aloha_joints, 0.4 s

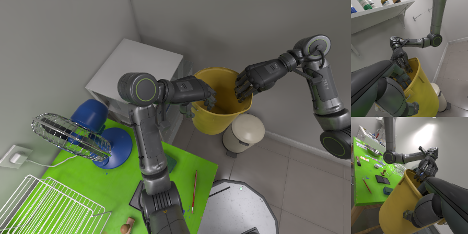R joints 21 10 104 -107 98 124, 536 -97 1007, 1 40 -92, 0 92 40, 0, tips 18 46 148, 22 65 149, 5 59 147, -15 58 144, -33 60 129. L joints 28 8 110 67 -110 -40, 531 91 1059, -6 -24 -97, -6 97 -24, 44, tips 18 -25 148, 25 -87 149, 5 -87 149, -15 -88 145, -33 -90 130. Torso joints 867. Camera 323 241 1542, 40 -12 -91, -37 -93 -4
[0.497, 0.143, 1.916, 1.169, -1.913, -0.700, 0.38, 0.018, -0.025, 0.148, 0.025, -0.087, 0.149, 0.005, -0.087, 0.149, -0.015, -0.088, 0.145, -0.033, -0.090, 0.130, 0.372, 0.179, 1.824, -1.876, 1.714, 2.167, 0.00, 0.018, 0.046, 0.148, 0.022, 0.065, 0.149, 0.005, 0.059, 0.147, -0.015, 0.058, 0.144, -0.033, 0.060, 0.129, 0.867]

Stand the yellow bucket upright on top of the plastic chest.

[0.447, 0.118, 1.891, 1.111, -1.897, -0.781, 0.38, 0.018, -0.025, 0.148, 0.025, -0.087, 0.149, 0.005, -0.087, 0.149, -0.015, -0.088, 0.145, -0.033, -0.091, 0.130, 0.370, 0.181, 1.824, -1.870, 1.708, 2.163, 0.00, 0.018, 0.076, 0.135, 0.023, 0.044, 0.139, 0.006, 0.055, 0.145, -0.015, 0.057, 0.143, -0.033, 0.058, 0.128, 0.867]
